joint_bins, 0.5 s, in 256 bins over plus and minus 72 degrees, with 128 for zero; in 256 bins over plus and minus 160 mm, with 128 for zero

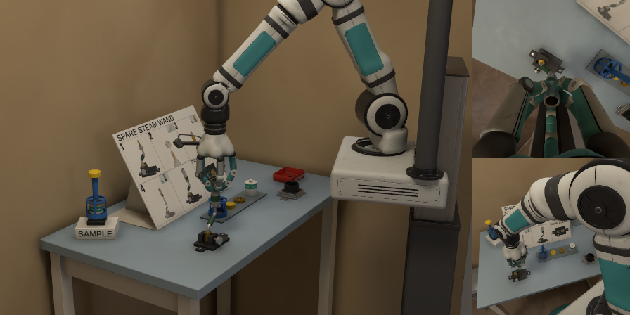R joints -19 17 120 0 42 150, 480 148 165, 0 0 -100, -66 -76 0, 18, tips 0 -16 147, 17 -5 146, 11 14 147, -10 14 145, -15 -5 146. Torso joints 698. Base. Camera 10 1860 814, 22 -93 -31, -97 -24 1

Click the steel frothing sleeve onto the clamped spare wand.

128 132 128 128 123 128 5 128 133 123 122 131 122 125 123 122 130 121 121 134 130 120 128 128 128 128
